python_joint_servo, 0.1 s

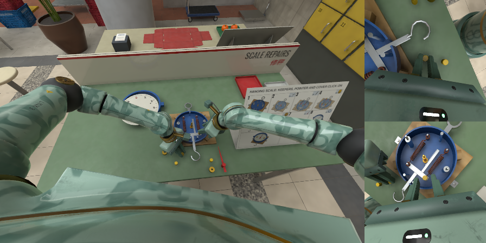R joints 63 32 -93 102 69 -58 28, 426 -36 82, 20 42 -89, 90 -43 0, 30. L joints 71 28 -117 98 95 -43 -37, 315 47 18, -20 -42 -89, -91 42 0, 14. Torso joints 411. Base. Head 9 58. Camera 110 11 634, 52 9 -85, 16 -99 0
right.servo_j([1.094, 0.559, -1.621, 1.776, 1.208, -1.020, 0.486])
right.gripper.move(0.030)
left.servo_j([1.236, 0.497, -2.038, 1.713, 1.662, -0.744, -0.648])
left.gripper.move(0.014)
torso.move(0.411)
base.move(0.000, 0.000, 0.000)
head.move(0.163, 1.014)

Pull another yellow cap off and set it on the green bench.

right.servo_j([1.096, 0.559, -1.621, 1.776, 1.210, -1.021, 0.485])
left.servo_j([1.233, 0.492, -2.040, 1.704, 1.662, -0.746, -0.649])
left.gripper.move(0.000)
head.move(0.164, 1.013)
